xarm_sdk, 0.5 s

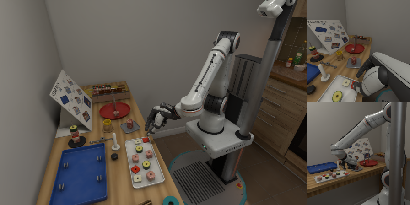R 508 15 924, 52 -9 -85, -12 -99 3, 6, tips 21 47 176, 22 87 178, 9 62 105, -14 57 94, -31 56 85. Base. Camera 768 667 1481, -36 -80 -48, -91 40 0
arm.set_servo_cartesian([508.3, 15.3, 924.4, 177.9, -31.8, -5.8])
arm.set_gripper_position(39)
arm.move_thumb(21.2, 46.8, 176.4)
arm.move_index(22.2, 86.8, 178.4)
arm.move_middle(8.9, 61.9, 105.3)
arm.move_ring(-13.9, 56.8, 93.9)
arm.move_little(-30.6, 55.5, 84.8)
base.move(0.0, 0.0, 0.0)

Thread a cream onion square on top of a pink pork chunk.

arm.set_servo_cartesian([516.6, 14.1, 917.3, 177.9, -31.8, -6.3])
arm.set_gripper_position(40)
arm.move_thumb(21.1, 46.1, 176.2)
arm.move_index(21.9, 87.5, 178.4)
arm.move_middle(8.9, 61.7, 105.0)
arm.move_ring(-13.9, 56.7, 94.0)
arm.move_little(-30.3, 55.7, 84.5)
base.move(0.0, 0.2, 0.0)
